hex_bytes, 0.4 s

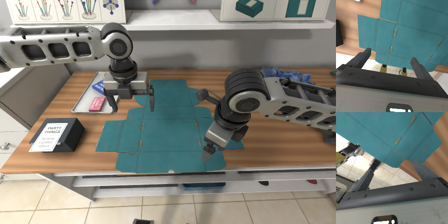R 140 366 212, 3 99 10, 62 -9 78, 110. L -113 333 319, 0 100 0, 100 0 2, 110. Base. Head 4 48. Camera 497, 0 74 67, 100 0 0

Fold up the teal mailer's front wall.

97A7657AE4AC7B0411000800800800800800800000800800800800800
